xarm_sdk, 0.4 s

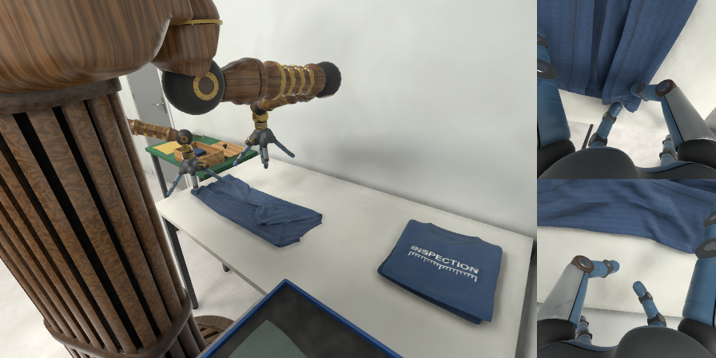R 709 -142 149, 0 0 -100, 88 48 0, 43, tips 0 -31 179, 146 0 158, 0 31 179, -145 0 159. L 600 214 20, -7 -5 -100, -81 -58 9, 30, tips 0 24 179, 146 0 158, 0 -25 179, -141 0 162. Base. Camera -422 -579 694, 83 31 -47, 31 -95 -8
right.set_servo_cartesian([709.1, -142.1, 149.1, 179.9, 0.1, 118.5])
right.set_gripper_position(185)
right.move_thumb(0.0, -31.1, 178.9)
right.move_index(145.6, 0.0, 157.9)
right.move_middle(0.4, 31.0, 179.1)
right.move_ring(-144.8, 0.0, 158.7)
left.set_servo_cartesian([600.0, 213.6, 19.7, 174.9, -0.2, -54.7])
left.set_gripper_position(130)
left.move_thumb(0.0, 24.4, 178.7)
left.move_index(146.0, 0.0, 157.5)
left.move_middle(-0.3, -25.2, 178.5)
left.move_ring(-141.0, 0.0, 161.9)
base.move(0.0, 0.0, 0.0)

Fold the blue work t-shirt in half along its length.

right.set_servo_cartesian([709.2, -141.9, 149.2, 179.9, 0.1, 118.5])
right.move_thumb(0.0, -31.2, 178.9)
right.move_index(146.2, 0.0, 157.9)
right.move_middle(0.4, 31.1, 179.1)
right.move_ring(-146.8, 0.0, 156.9)
left.set_servo_cartesian([595.9, 211.4, 18.1, 174.5, 0.1, -54.7])
left.set_gripper_position(71)
left.move_thumb(0.0, 16.3, 179.0)
left.move_index(145.8, 0.0, 157.7)
left.move_middle(-0.3, -17.8, 178.7)
left.move_ring(-145.2, 0.0, 158.0)
